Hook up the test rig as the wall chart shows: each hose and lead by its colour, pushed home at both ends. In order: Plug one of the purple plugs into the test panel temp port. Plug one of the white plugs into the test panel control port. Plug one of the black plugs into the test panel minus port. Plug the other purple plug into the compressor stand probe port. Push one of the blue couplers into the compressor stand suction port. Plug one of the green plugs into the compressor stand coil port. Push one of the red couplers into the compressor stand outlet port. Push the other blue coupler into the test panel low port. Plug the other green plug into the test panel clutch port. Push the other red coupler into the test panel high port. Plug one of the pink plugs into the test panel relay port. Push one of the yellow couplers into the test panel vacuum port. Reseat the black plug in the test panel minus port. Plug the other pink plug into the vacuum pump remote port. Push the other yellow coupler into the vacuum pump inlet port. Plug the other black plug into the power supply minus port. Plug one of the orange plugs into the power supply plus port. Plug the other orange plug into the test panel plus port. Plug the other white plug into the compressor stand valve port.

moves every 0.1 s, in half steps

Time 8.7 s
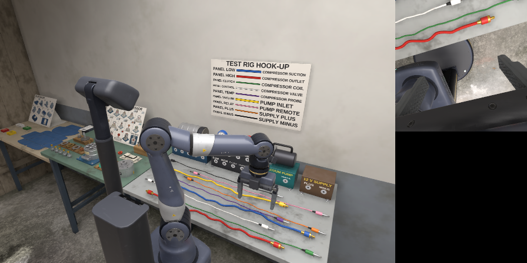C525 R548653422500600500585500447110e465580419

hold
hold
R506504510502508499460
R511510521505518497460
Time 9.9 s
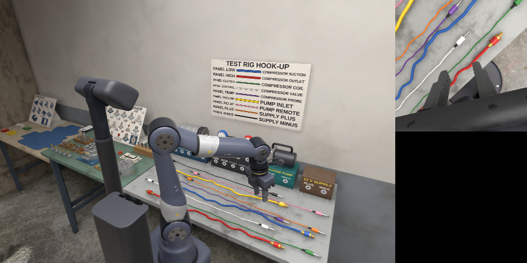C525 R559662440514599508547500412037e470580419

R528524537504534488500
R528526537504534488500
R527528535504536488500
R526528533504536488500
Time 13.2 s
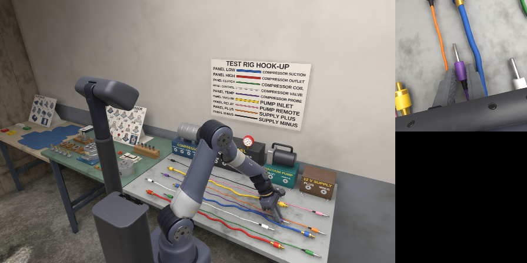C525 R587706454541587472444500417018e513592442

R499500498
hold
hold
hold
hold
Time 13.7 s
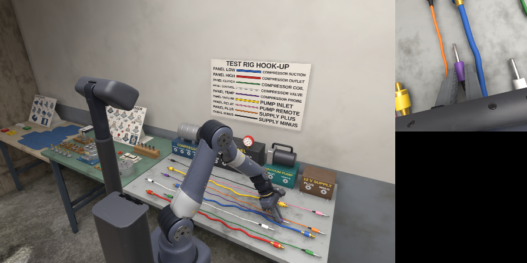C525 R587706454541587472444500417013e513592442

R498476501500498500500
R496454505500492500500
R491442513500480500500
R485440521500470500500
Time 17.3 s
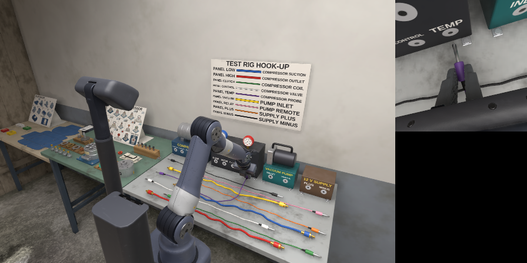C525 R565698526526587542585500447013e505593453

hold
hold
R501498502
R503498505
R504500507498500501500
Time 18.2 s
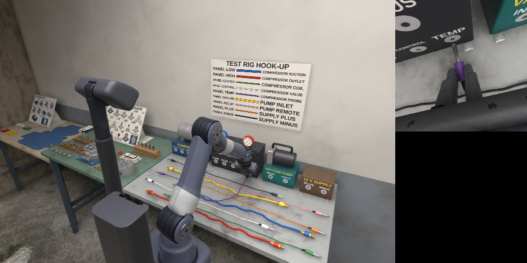C525 R566698529526587541585500447013e506594455

R504500507
R504500507
R504500507
R507498507
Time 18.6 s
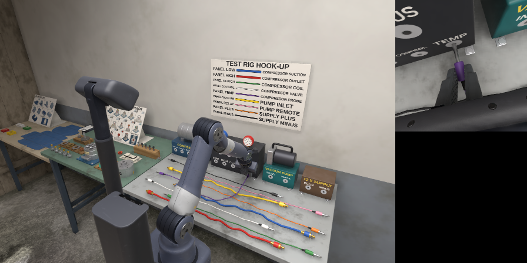C525 R567698530526587541585500447013e507595456

R507498507
R505498508
R505498508
R505498508
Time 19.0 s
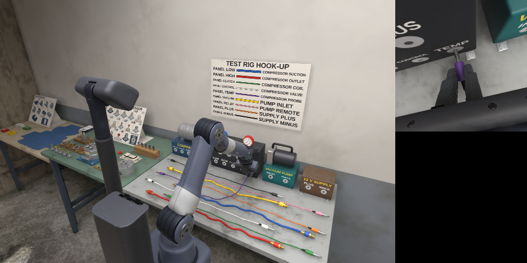C525 R569698532526587541585500447013e508596458

R505498508
R506498510
R508498512
R506498510
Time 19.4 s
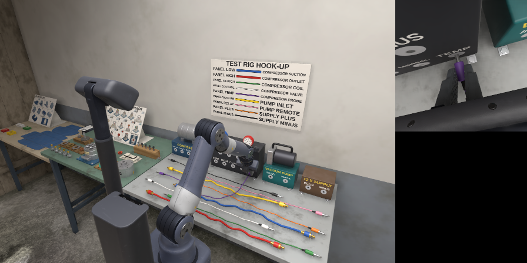C525 R570698534526588541585500447013e508597459

R506498510
R509498513
R510498515
R512498518
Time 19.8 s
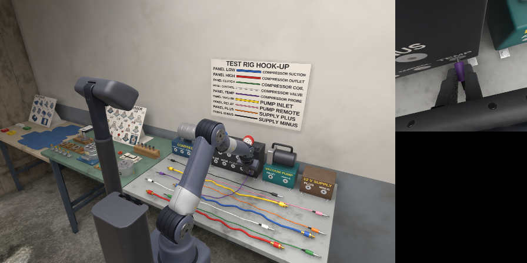C525 R570698535525588540585500447013e509598460

R510498515
R508498512
hold
R502498503
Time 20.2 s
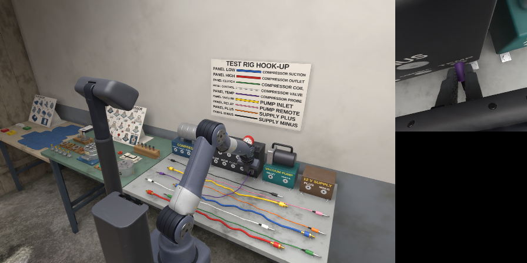C525 R571698537525588541585500447013e510598461

R500498500
R498498497
hold
hold
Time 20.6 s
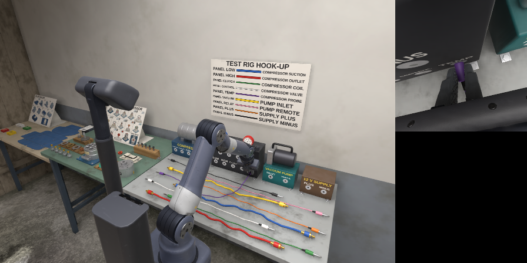C525 R571698537526587541585500447013e509598460

R498496497500498500516
hold
hold
hold
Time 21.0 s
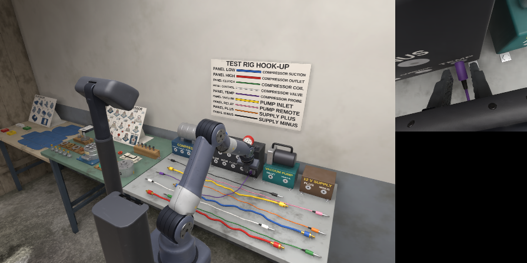C525 R571698536526587541585500448029e509598460

R498494494
R493474485
R488452474500506500500
R484440460500520500500
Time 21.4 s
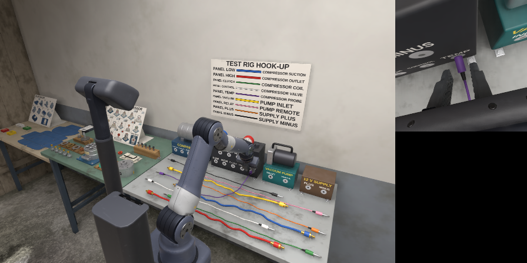C525 R569691532527587540583500444029e506595457

R481438453500530500500
R479440445500536500500
R480446439500538500500
R481452434500538500500
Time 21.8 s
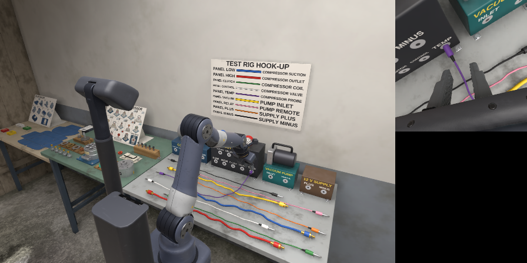C525 R566680522536587533568500427029e496587446

R481460429500536500500
R483464425500536500500
R483470423500538500500
R485478422498538501500
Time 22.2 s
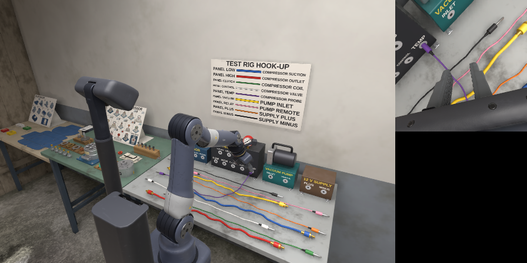C525 R562672507544587523546500411029e487582435

R483482418498538501500
R486488419500536500500
R487492418500536500500
R490498418500538500500
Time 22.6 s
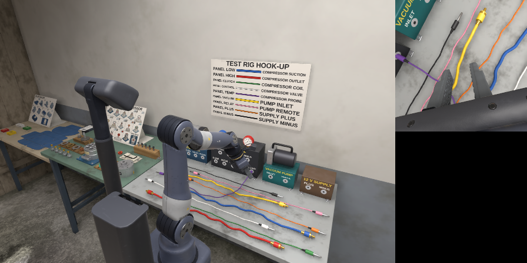C525 R558669487549587508516500401029e479581426

R490504418500538500500
R493510419498536501500
R495516418498538501500
R498524423500538500500
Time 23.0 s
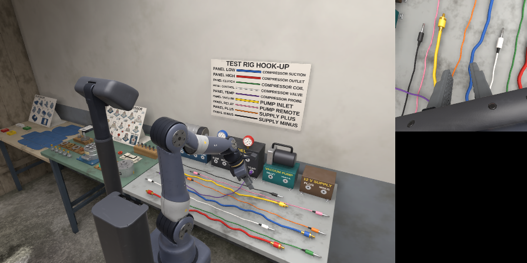C525 R556672469549587494487500401029e475580421

R501532423500536500500
R504540428497536499500
R508548435497538499500
R514558444500538500500
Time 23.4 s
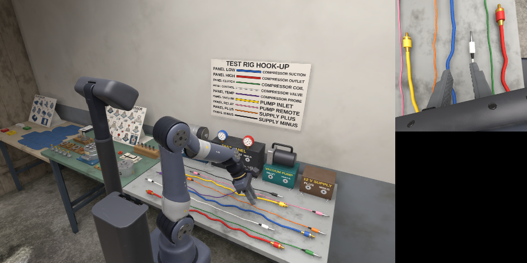C525 R557680456546587482464500407029e477580422

R516560454500534500500
R515554471500524500500
R514538484500514500500
R507520493
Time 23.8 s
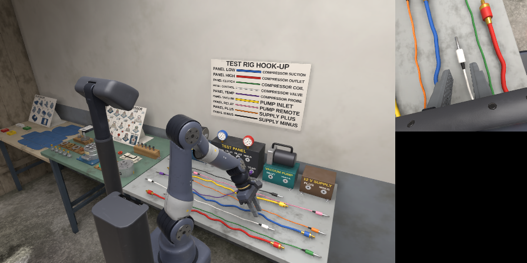C525 R561692448542587473446500416029e486581428

hold
hold
hold
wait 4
R509516496
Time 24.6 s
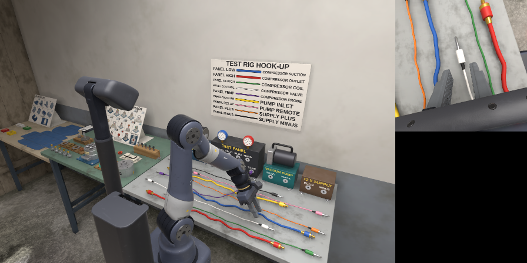C525 R561692449542587474447500415029e487582429

R516534492500502500500
R520542490
R518538491
R517532489
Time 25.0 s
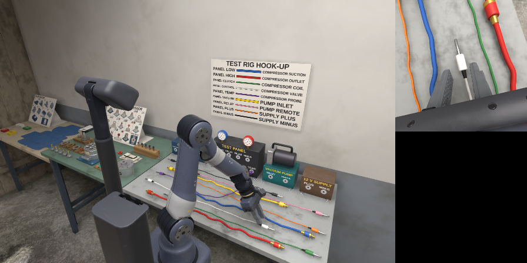C525 R565701446542587473446500416029e494584433

R514526489
R510520494
R507518496
R505512497
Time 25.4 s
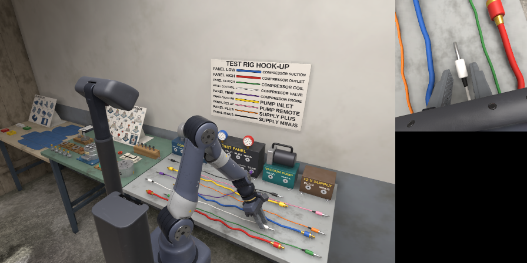C525 R567705445542587473446500416029e499585435

R502506496
R503502498
R502502499
hold
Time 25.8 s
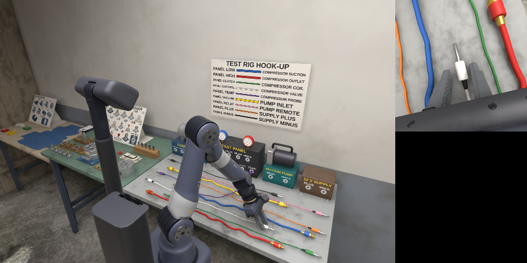C525 R568706445542587473446500416029e501586436

hold
R499498498500500500471
hold
R500500500
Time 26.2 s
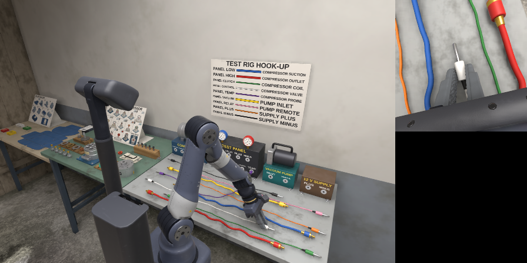C525 R567706445542587473446500416014e500586436

hold
hold
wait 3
R498478501500498500500
R498454504500494500500
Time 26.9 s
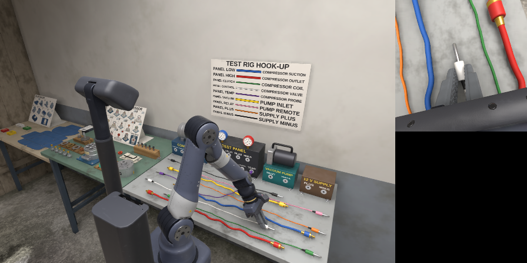C525 R567704445542587473446500416013e499585435

R494434513500482500500
R490426525500470500500
R484432539500464500500
R480442551500462500500
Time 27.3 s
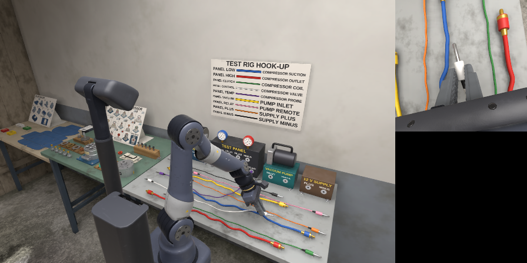C525 R565690450546587482464500407013e485581427

R478454562500464500500
R476464570500464500500
R475476576500464500500
R474486578501462502500
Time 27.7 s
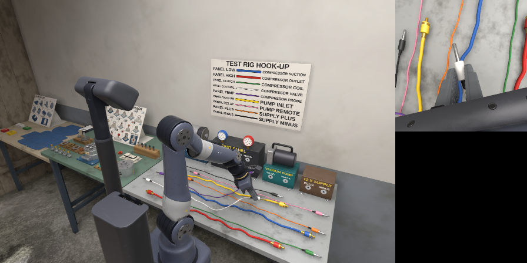C525 R561682463550587493487500401013e479580424

R477494579501462502500
R477498579501464502500
R478504581502464499500
R480508580502464499500
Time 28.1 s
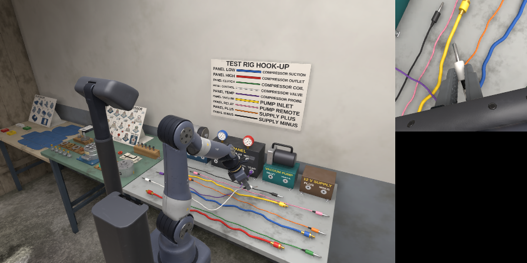C525 R555681483549587509518500402013e480581427

R482512578501464502500
R482514578501464502500
R484518579500462500500
R487520580500462500500
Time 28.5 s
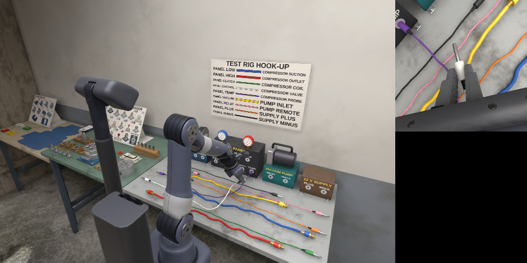C525 R551684500545587521544499410013e484582434

R490524580501464502500
R493524578501464502500
R498526578502462499500
R501528575502464499500
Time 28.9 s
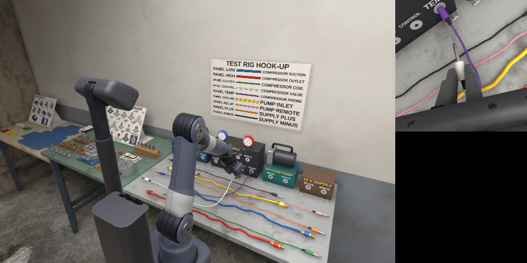C525 R550690518537587533567500426013e490585444

R508530576500464500500
R513532572500464500500
R516528559501472502500
R515518538503484501500
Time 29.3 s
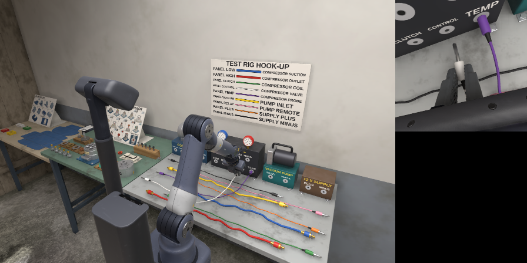C525 R552697533527587540583500444013e498591455

R509508518502492499500
R503502505
hold
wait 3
R500498496
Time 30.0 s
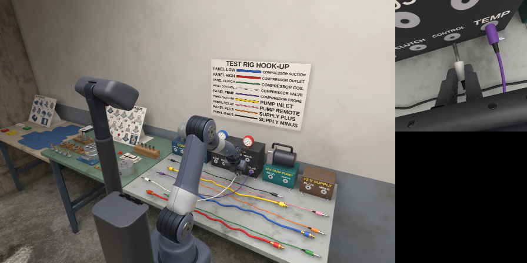C525 R554698536526587542585500447013e500593457

hold
hold
hold
R500498500
R502498503
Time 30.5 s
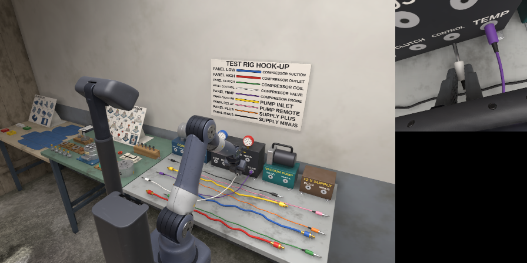C525 R554698535526587542585500447013e500593457

R504498507498498501500
R504500507
R505500504
R506498506
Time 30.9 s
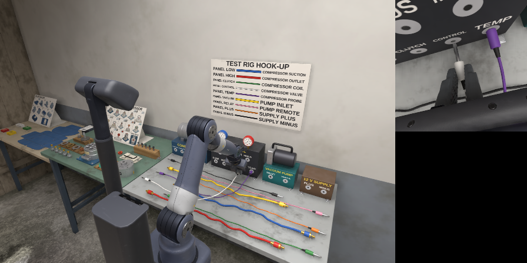C525 R555698537525587541585500448013e501594458

R505498508
R505498508
R505498508
R507498507
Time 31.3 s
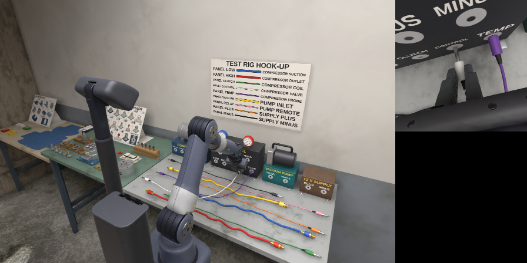C525 R556698539525587541585500448013e502595460

R506498506
R504498507
R506498510
R508498512
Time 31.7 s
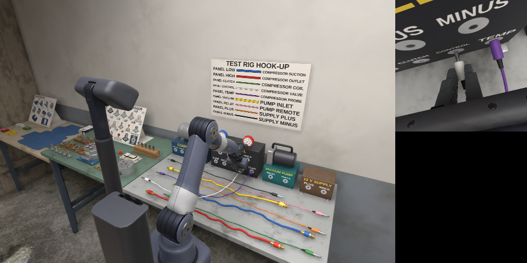C525 R557698541525588541585500448013e502595461

R508498512
R508498509
R509498511
R510498515
